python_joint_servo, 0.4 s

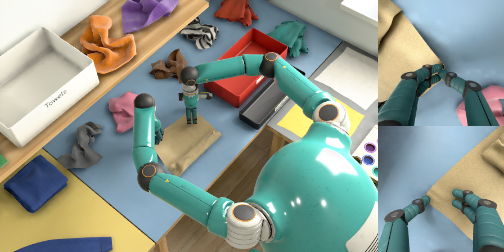R joints 103 46 -71 75 -95 86 98, 603 -126 17, -1 1 -100, -68 74 1, 42, tips 0 -30 145, 12 30 146, -12 29 146. L joints 107 35 -68 59 -97 89 81, 633 75 36, -1 -1 -100, 83 56 -1, 0, tips 0 5 143, 12 -6 145, -12 -7 145. Torso joints 364. Base. Camera -197 725 1614, 40 -41 -82, -76 -65 -4
right.servo_j([1.793, 0.805, -1.231, 1.301, -1.662, 1.508, 1.715])
right.gripper.move(0.042)
right.move_thumb(0.000, -0.030, 0.145)
right.move_index(0.012, 0.030, 0.146)
right.move_middle(-0.012, 0.029, 0.146)
left.servo_j([1.867, 0.613, -1.192, 1.036, -1.689, 1.559, 1.415])
left.gripper.move(0.000)
left.move_thumb(0.000, 0.005, 0.143)
left.move_index(0.012, -0.006, 0.145)
left.move_middle(-0.012, -0.007, 0.145)
torso.move(0.364)
base.move(0.000, 0.000, 0.000)

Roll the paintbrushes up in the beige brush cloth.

right.servo_j([1.789, 0.805, -1.231, 1.299, -1.657, 1.507, 1.711])
right.gripper.move(0.035)
right.move_thumb(0.000, -0.024, 0.144)
right.move_index(0.012, 0.026, 0.145)
right.move_middle(-0.012, 0.024, 0.146)
left.servo_j([1.868, 0.612, -1.191, 1.034, -1.688, 1.560, 1.413])
left.move_thumb(0.000, -0.010, 0.134)
left.move_index(0.012, 0.006, 0.139)
left.move_middle(-0.012, 0.005, 0.139)
base.move(0.000, 0.000, 0.001)
